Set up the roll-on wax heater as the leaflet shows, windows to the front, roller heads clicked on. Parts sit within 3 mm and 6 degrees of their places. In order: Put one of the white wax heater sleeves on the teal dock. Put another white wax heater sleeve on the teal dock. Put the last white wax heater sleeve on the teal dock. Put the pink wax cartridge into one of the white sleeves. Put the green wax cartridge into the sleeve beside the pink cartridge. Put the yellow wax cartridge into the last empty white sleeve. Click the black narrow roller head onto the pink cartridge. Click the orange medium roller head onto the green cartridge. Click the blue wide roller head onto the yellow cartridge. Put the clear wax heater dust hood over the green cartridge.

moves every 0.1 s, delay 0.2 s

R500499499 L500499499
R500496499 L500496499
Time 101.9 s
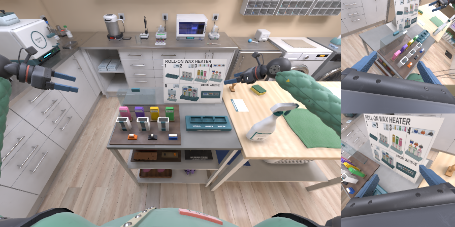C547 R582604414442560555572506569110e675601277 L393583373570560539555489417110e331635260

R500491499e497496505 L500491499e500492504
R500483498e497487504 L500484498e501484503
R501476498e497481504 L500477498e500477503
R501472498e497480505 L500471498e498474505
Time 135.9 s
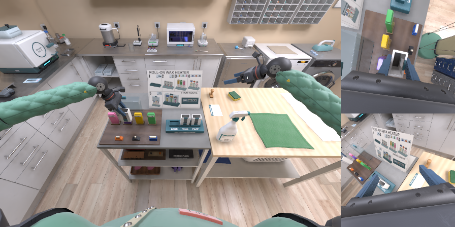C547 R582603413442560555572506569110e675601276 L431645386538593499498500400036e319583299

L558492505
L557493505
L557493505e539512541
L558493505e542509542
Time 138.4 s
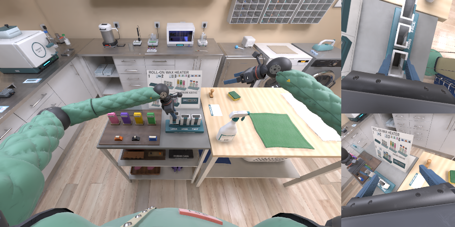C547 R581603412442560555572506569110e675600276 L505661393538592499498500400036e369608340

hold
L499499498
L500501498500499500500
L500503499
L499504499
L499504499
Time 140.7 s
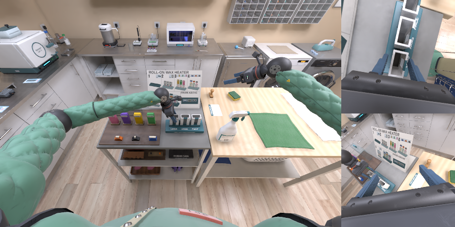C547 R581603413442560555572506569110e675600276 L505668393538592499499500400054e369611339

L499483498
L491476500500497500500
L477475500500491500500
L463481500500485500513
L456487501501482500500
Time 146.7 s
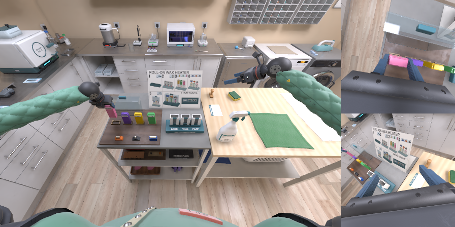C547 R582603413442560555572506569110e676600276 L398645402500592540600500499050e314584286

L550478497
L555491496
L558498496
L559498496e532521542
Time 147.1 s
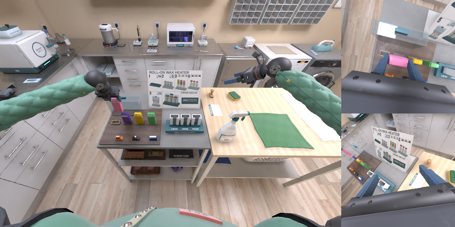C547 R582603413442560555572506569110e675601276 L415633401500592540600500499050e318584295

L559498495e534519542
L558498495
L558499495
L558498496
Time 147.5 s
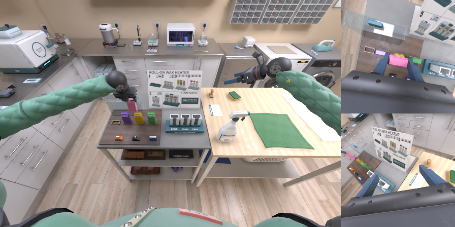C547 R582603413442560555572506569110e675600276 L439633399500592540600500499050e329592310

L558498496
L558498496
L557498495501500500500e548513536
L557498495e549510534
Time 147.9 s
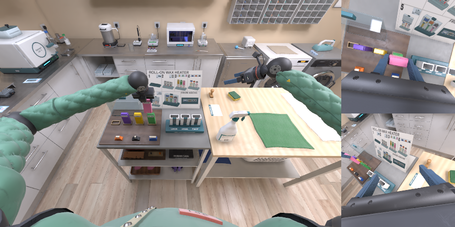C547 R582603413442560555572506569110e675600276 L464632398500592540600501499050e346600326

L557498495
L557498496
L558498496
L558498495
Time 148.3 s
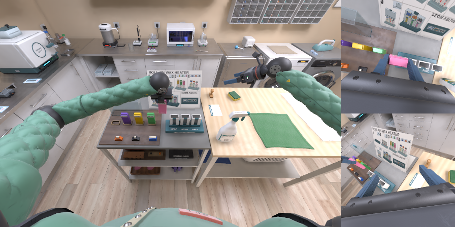C547 R581604413442560555572506569110e675600276 L487633396499591540600501499050e365605339

L558498495e555503525
L556498496e552486528
L556497496e551484526
L555497495e554491520
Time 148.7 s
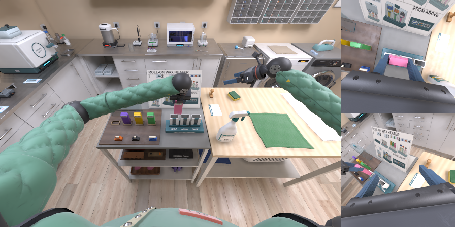C547 R581603413442560555572506569110e674600276 L512633395499591540600501499050e387608350

L551502494500501499500
L543505496e543495511
L526508498e526487510
L513509499e514489507
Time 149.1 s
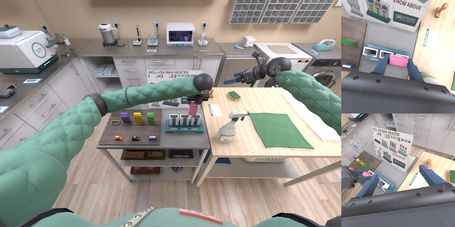C547 R581603412442560555572506569110e674600276 L534633393500592540600501499050e408604358

L502507498
hold
hold
hold
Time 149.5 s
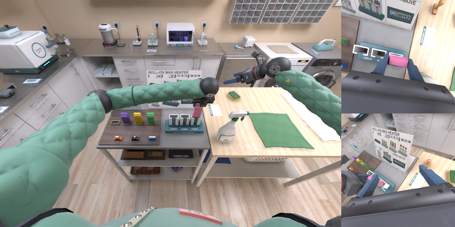C547 R580603412442560555572506569110e673600276 L539637393500591541600500499050e413600360

hold
hold
hold
hold
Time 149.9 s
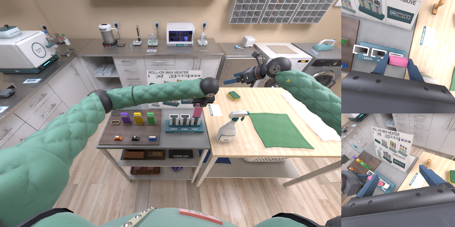C547 R581603412442560555572506569110e674600276 L539637393500591541600500499050e414600360

L497497499
hold
L497498498
hold
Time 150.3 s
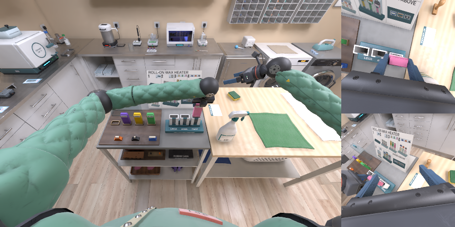C547 R580603412442560555572506569110e674600276 L539637393500591541600500499050e413600360

hold
hold
L500501500
L500504501
L499507500
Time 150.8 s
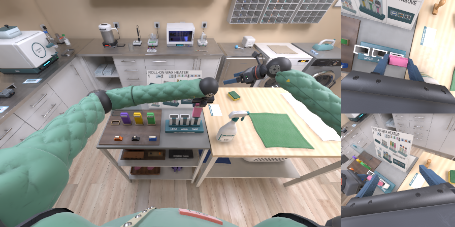C547 R581603412442560555572506569110e674600276 L539637393500591541600500499050e413600360

L498510499
L498517499
L499528499
L499537500
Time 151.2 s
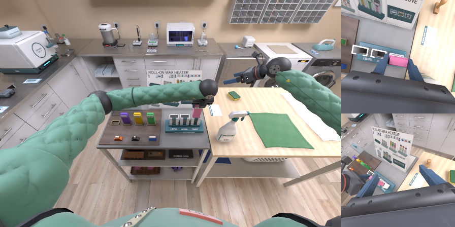C547 R580603412442560555572506569110e674600276 L539640394500591541600501499050e413602360

L499534499
L499528499
L499521498
L499511498
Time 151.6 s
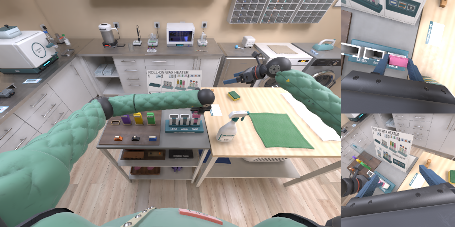C547 R580604413442560555572506569110e674600276 L539655394501592540600500499050e413608357

L498506498
L498502499
hold
L499499499
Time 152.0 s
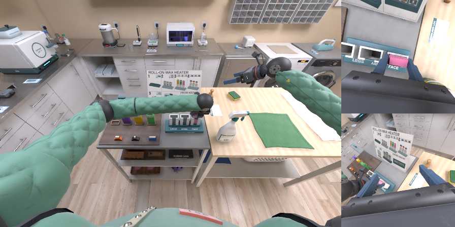C547 R581603412442560555572506569110e674600276 L539660394501591541600500499050e413611356

hold
L499499499500499500510
hold
hold
hold
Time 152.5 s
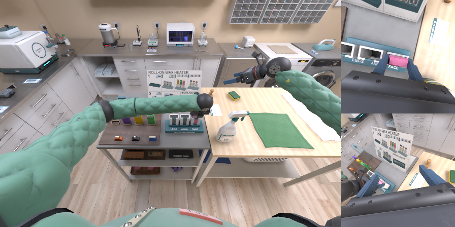C547 R581603413442560555572506569110e674600276 L539660394501591540600499499053e413611355

L499497499
L499489499
L496480499500500500507
L485474499
L471475499
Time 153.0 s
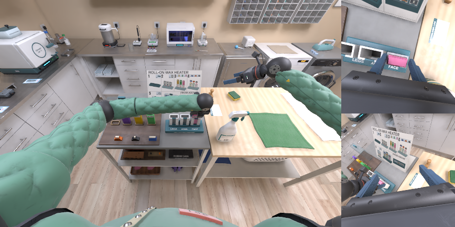C547 R581603412442560555572506569110e674600276 L539659394501591540600500499060e413611356

L457483501
L449493502e458492492
L444500502e454493489
L444501501
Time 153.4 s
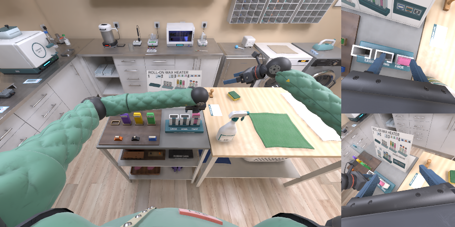C547 R580603412442560555572506569110e673600276 L528650394501591541600500499067e402607355

L445503501
L445502501499500501500
L445503501
L444503501e456491478
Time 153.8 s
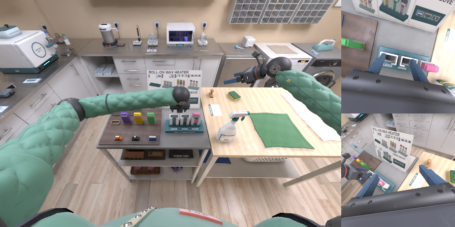C547 R581603412442560555572506569110e674600276 L507651395501591540600499499067e382604349

L444503502e457490477
L444503502e458490475
L445506502e461492474
L448507502
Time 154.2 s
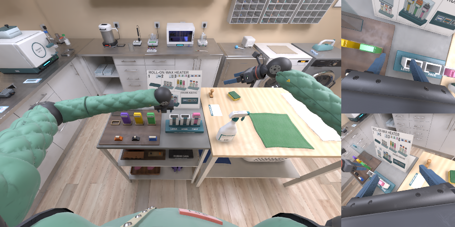C547 R581603413442560555572506569110e674600276 L484653396500592540600500499067e362600340

L463511502
L479512503
L491509502
hold
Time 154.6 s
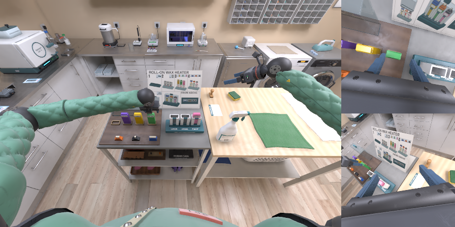C547 R582603413442560555572506569110e675600276 L465656398500592540600500499067e348597329

hold
hold
hold
L498506500
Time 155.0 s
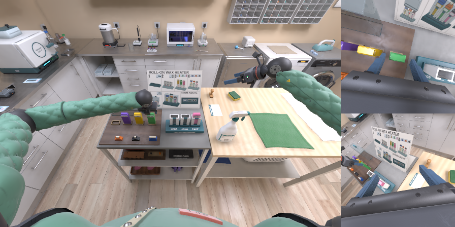C547 R582604413442560555572507569110e675600276 L463659399500592540600500499067e346598327

L498513502500501500500
L499517503
L499515503
L500510501
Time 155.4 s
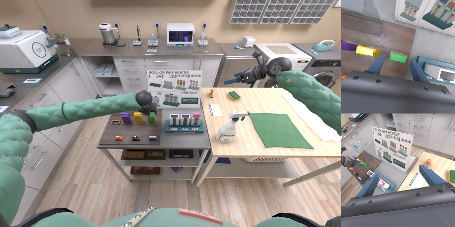C547 R581603413442560555572506569110e675600276 L462662399500592540600501499067e347599327

L500505500
L499502499
hold
hold
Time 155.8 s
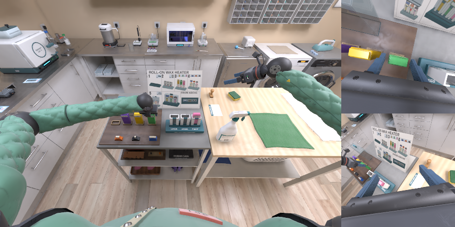C547 R581603413442560555572506569110e675600276 L463667400500592539600501498067e348601327

L499499499500500499471
hold
hold
hold
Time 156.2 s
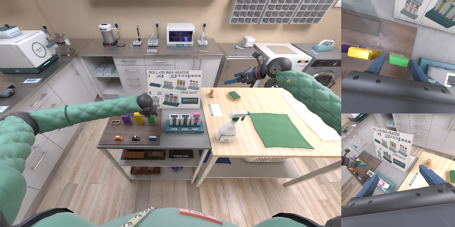C547 R581603413442560555572506569110e675600276 L462667400501592540600500498061e347601327

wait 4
L500499499
hold
hold
hold
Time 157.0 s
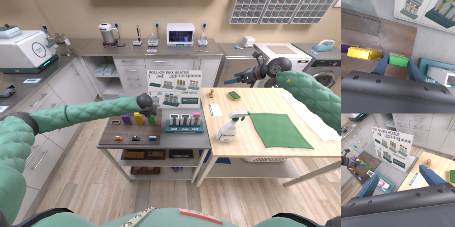C547 R581603413442560555572506569110e675600276 L462667400501592539600500498050e347601327

L500490499e502495505
L500479499
L501465499501500500500
L504457498
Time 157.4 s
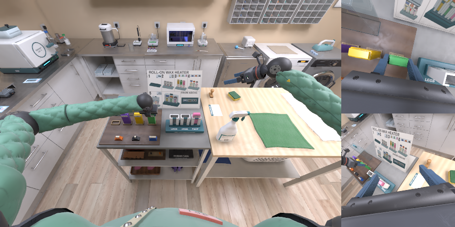C547 R582603413442560555572506569110e675600276 L463665400501592539600500498050e348601327

L511450497
L519449497e515484521
L531454496e525488527
L540462496e533492531
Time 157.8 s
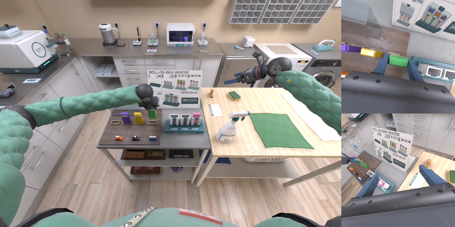C547 R582603413442560555572506569110e675600276 L466647400501592540600500498050e348595330

L548474494e541499532
L552482494e546502532
L553490493e549507529
L552496493e550508526
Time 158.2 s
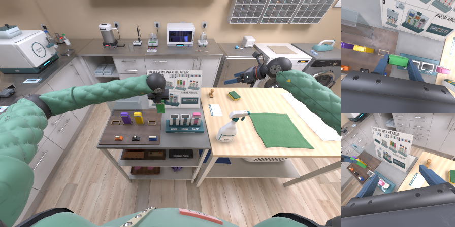C547 R582603413442560555572506569110e675600276 L484634398500592540600500498050e359591341

L554499492e553509525
L554500493e554507523
L547503494
L541504494
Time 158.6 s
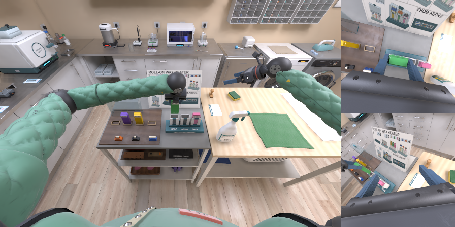C547 R581603412442560555572506569110e674600275 L506633396500592540600501499050e379593352

L526507495
L512508497
L502505498
L499501498
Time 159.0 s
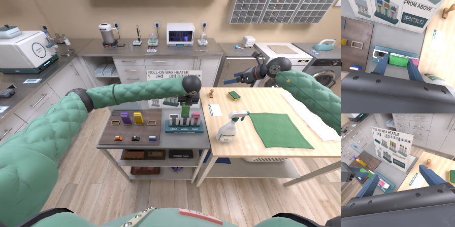C547 R581604412442560555572506569110e674600276 L520636394500592540600501499050e394596357

hold
hold
hold
hold
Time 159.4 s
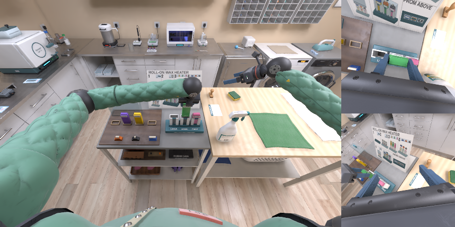C547 R581603412442560555572506569110e674600276 L521637394501592540600500498050e395597357

L499501499
L498504500500500499500
L497508499
L498511499
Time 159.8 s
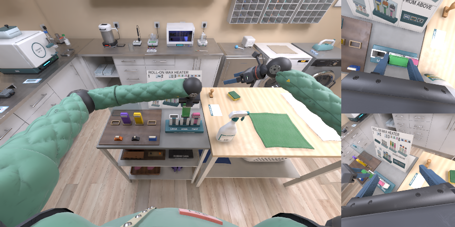C547 R581603412442560555572506569110e674600276 L521638394501592540600500498050e395597357

L499518499
L499526499
L499532498
L499533498
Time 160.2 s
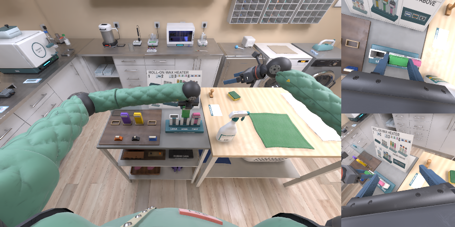C547 R581603412442560555572506569110e674600276 L521645394501592540600499499050e395600356

L499527499
L499521499
L499511499
L499506498
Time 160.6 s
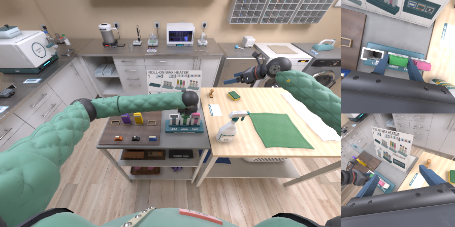C547 R581603412442560555572506569110e674600276 L521658394501592540600500498050e395607353

hold
hold
hold
L499499499500500500511
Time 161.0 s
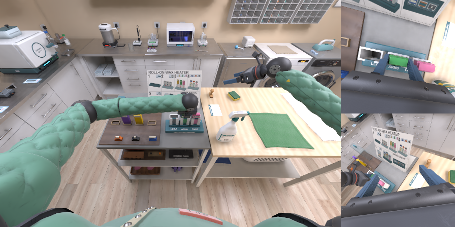C547 R581603413442560555572506569110e674600276 L521660394501592540600500498050e395609352

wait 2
L499499499
L499497499
L499488499e504494504
L496479499500500500507e501489506
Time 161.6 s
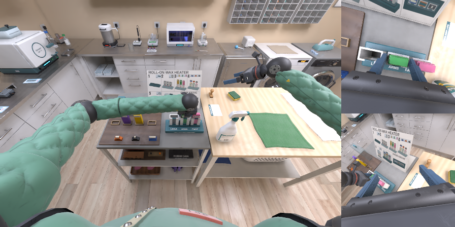C547 R581603413442560555572506569110e674600276 L521661394501592540600500498061e395609352

L484474499e489488502
L468476500e475487497
L453484502e462488490
L444493501e455491484
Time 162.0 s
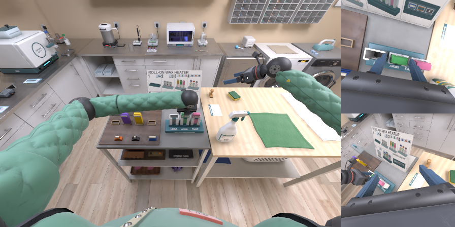C547 R581603412442560555572506569110e674600276 L518654394501592540600500498064e392605353

L443500501e454493480
L442502502500499500500e455492478
L444502501
L443503501
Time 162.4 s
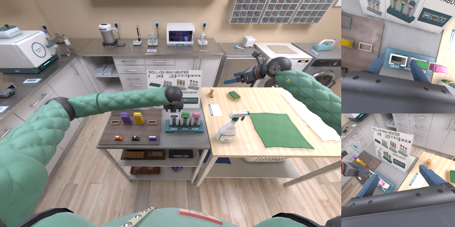C547 R581603412442560555572506569110e674600276 L498650395501592540600500498068e373600347

L445503501
L442502502
L441502502e460487470
L442503501e462485470
